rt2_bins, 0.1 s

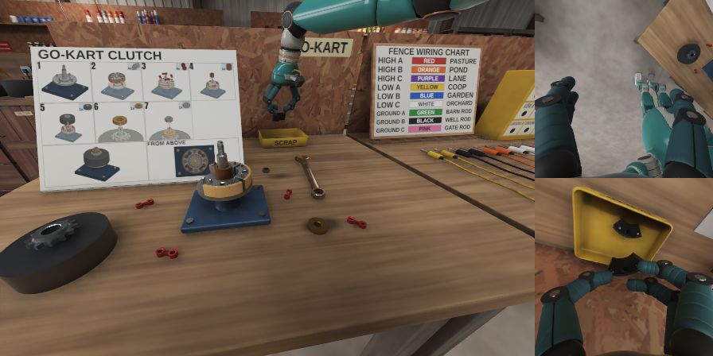R 584 -551 105, 25 -8 -97, 28 96 -1, 23, tips 0 -23 130, 12 25 132, -12 10 127. L 445 355 426, 0 0 -100, 0 -100 0, 126, tips 0 75 145, 12 -74 147, -12 -74 147. Base. Head -46 30. Camera 171 -65 212, 60 -62 -50, -72 -70 0

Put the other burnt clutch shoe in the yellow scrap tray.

0 133 124 120 128 125 118 238 128 128 128 128 128 128 128 128 128 128 128 128 128 128 128 0 128 128 128 128 128 128 128 128 128 128 128 128 128 128
